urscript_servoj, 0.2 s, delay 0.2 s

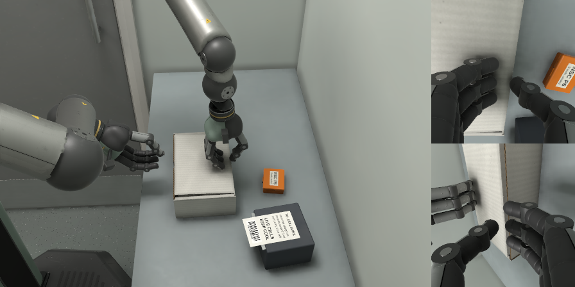R joints 55 -3 -121 95 -34 -92 -30, 399 109 117, 80 11 -59, -58 -8 -81, 7, tips 0 -14 146, 23 10 147, 0 10 147, -23 10 147. L joints 81 16 -121 71 -54 -2 -24, 579 132 95, 6 1 -100, 99 14 6, 14, tips 0 17 145, 23 -14 146, 0 -15 146, -23 -13 146. Torso joints 900. Base. Camera 606 -665 932, -5 71 -70, 100 5 -2
servoj([0.9547, -0.0443, -2.1034, 1.6628, -0.5878, -1.6070, -0.5258]) # right
rq_move(242) # right
set_thumb([0.000, -0.014, 0.146]) # right
set_index([0.023, 0.010, 0.147]) # right
set_middle([0.000, 0.010, 0.147]) # right
set_ring([-0.023, 0.010, 0.147]) # right
servoj([1.4124, 0.2838, -2.1118, 1.2440, -0.9408, -0.0293, -0.4215]) # left
rq_move(228) # left
set_thumb([0.000, 0.017, 0.145]) # left
set_index([0.023, -0.014, 0.146]) # left
set_middle([0.000, -0.015, 0.146]) # left
set_ring([-0.023, -0.013, 0.146]) # left
set_torso([0.900])
set_base([0.000, 0.000, 0.0000])

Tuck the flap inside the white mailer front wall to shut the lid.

servoj([0.9274, -0.0213, -2.0697, 1.7167, -0.6024, -1.6659, -0.5508]) # right
rq_move(245) # right
set_thumb([0.000, -0.012, 0.145]) # right
set_index([0.023, 0.010, 0.146]) # right
set_middle([0.000, 0.009, 0.146]) # right
servoj([1.4382, 0.3616, -2.0868, 1.4815, -0.9821, -0.1372, -0.3067]) # left
rq_move(223) # left
set_index([0.023, -0.016, 0.147]) # left
set_middle([0.000, -0.016, 0.147]) # left
set_ring([-0.023, -0.015, 0.147]) # left
set_base([0.000, 0.000, -0.0002])
